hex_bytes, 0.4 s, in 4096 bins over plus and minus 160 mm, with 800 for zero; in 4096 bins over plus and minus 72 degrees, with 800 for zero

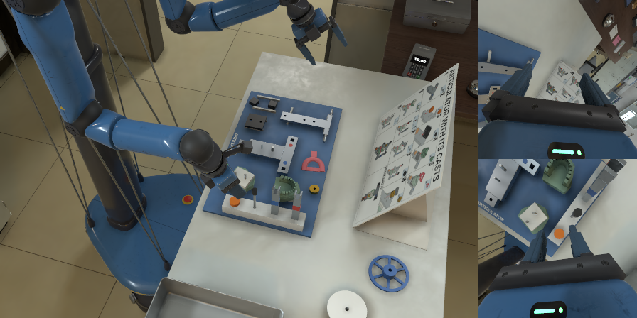R -34 1044 738, 34 92 18, 48 -1 -88, 46. L 236 953 1152, 57 82 -9, 82 -56 11, 94. Base. Camera 1157, -2 78 62, 100 2 0

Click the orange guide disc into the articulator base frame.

79F7F68E68047FC81983B800800800800800800000800800800
